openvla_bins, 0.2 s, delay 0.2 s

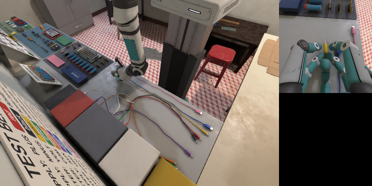R -145 -114 880, -59 8 80, 80 19 57, 23, tips 0 -29 147, 26 -9 146, 5 7 146, 12 -17 93, -7 -3 146. Base. Camera 669, -3 -60 -80

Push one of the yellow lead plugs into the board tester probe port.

128 131 132 128 128 128 34 128 128 128 128 128 128 128 128 128 128 128 128 128 128 128 128 128 128
